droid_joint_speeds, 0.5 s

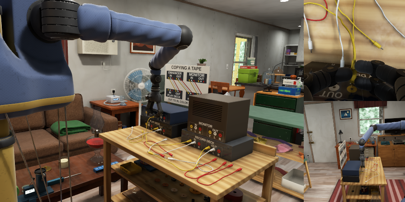R joints 90 20 -110 81 -70 4 73, 844 -74 925, -2 0 -100, 20 98 0, 2, tips 0 -15 159, 15 10 161, -15 11 160. Torso joints 837. Base. Camera -413 -1041 1319, 77 61 -18, 62 -78 3

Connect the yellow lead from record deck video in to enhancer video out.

[0.01, 0.02, -0.01, 0.07, 0.05, -0.15, 0.04, 1.00, 0.000, 0.000, 0.000, 0.000, 0.000, 0.000, 0.000, 0.000, 0.000, 0.000, 0.000, 0.000, 0.000]
